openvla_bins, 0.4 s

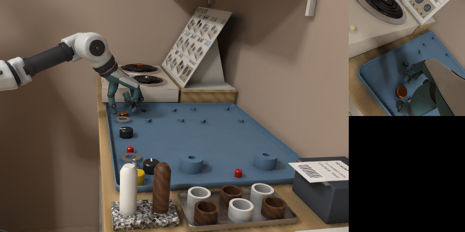R -155 -21 1108, -6 94 33, 85 -12 52, 42, tips 15 18 124, 23 75 126, 7 76 125, -10 40 66, -21 39 59. Base. Camera 369, 6 -95 -32

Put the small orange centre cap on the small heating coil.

127 134 130 128 128 128 81 128 132 128 128 120 128 128 121 128 128 128 128 128 128 128 128 128 128
